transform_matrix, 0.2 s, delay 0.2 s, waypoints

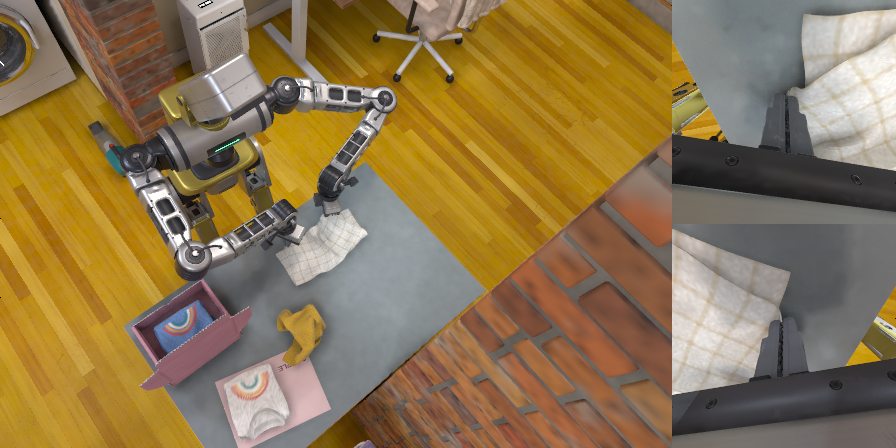R 333 50 15, 3 2 -100, -86 -51 -4, 2. L 312 217 14, 3 -2 -100, 94 -34 3, 1. Base. Camera 874 -293 1546, -30 30 -90, 57 82 8
right matrix: 0.515 -0.856 0.030 0.333 -0.857 -0.515 0.024 0.050 -0.005 -0.038 -0.999 0.015; gripper: 0.002
left matrix: 0.343 0.939 0.028 0.312 0.939 -0.343 -0.017 0.217 -0.006 0.032 -0.999 0.014; gripper: 0.001
base: 0.000 0.000 0.000

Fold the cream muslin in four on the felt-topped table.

right matrix: 0.369 -0.929 -0.006 0.356 -0.920 -0.366 0.141 0.036 -0.134 -0.047 -0.990 0.051; gripper: 0.001
left matrix: 0.279 0.960 0.018 0.339 0.957 -0.276 -0.084 0.239 -0.076 0.041 -0.996 0.051; gripper: 0.000
